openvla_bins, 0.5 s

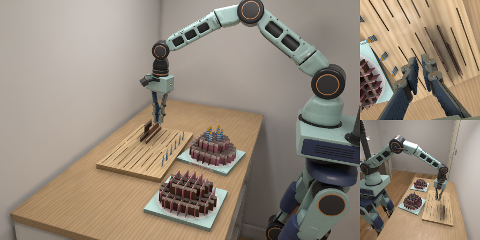R -87 -8 1444, -6 92 38, -86 -25 45, 10. Base. Camera 669, 6 -92 -37

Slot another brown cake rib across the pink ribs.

113 123 171 131 90 112 18 128 128 128
